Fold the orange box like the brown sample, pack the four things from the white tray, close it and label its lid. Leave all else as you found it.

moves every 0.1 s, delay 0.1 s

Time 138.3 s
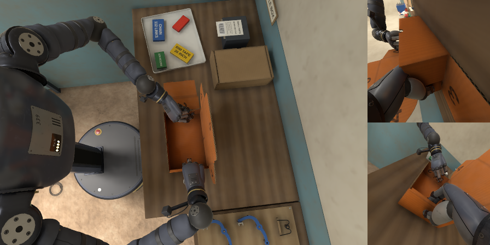C576 R504712255497598520486480597003t514535623i521554625m505553625r490540562l479539556e448687182 L507716313585551512486501599000t515462625i524449626m507448624r490457556l478459551e412685390

Rl500500498
Ri496482491r500501497l500500498
hold
Rr500501498l500501498
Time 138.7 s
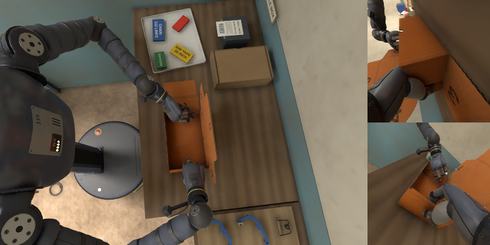C576 R504712255497598520486480597003t515535623i522553625m506553625r490541558l479540553e448687183 L507716313585551512486501599000t515462625i524449626m506448625r490457556l478459551e412685390

R498500500
hold
R499500501r500501499l500501499
hold
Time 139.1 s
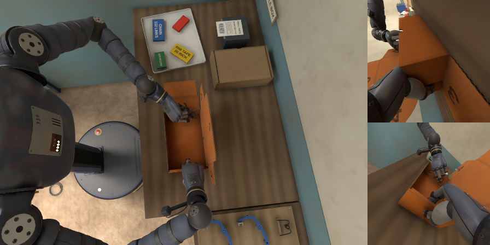C576 R503712255497598520486480597003t515535623i522553625m506553625r490542557l478541551e447687182 L507716312585551512486501599000t515462625i524449626m506448625r490457556l478459551e412685390

R500500501
Rr499501499 Lt503487495m500502499
R500502501 L501508502501500498500t504477490i497511495m500507496r500501501l501500501
R500504501 L501507502502500497500t506466483i495517492m499513493
R500506501 L501507502502499497500t507462479i494520490m499515492
R500507501 L500506502501499496500r500499500
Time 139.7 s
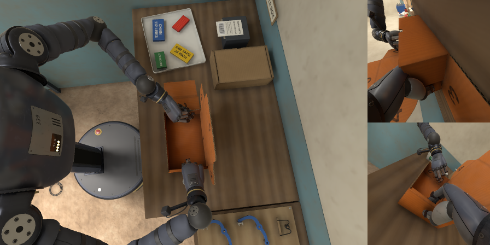C576 R503712255497598520486479597003t515535623i522553625m506553624r490543556l478542551e447688182 L507716313586550512486500599000t515460624i524448626m506448624r490458557l479459552e412685390

R500510501 Lt506463479
R500512501 Lm499515491l500500499
R500514501 L501507502501500497500i494521489r499500499
R500517501t505534484m499484491
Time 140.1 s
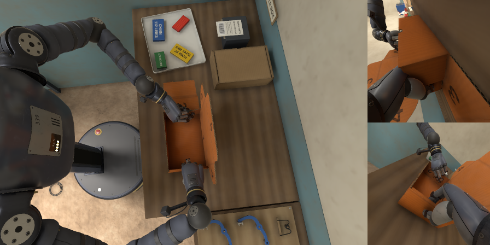C576 R503713255498598521486479597003t515535623i522553625m506553624r490543556l478542551e447688182 L507716313586549512485501599000t515460624i524448626m505448625r490457557l479459551e411685390

R500519501
R500521501
R500522501
hold
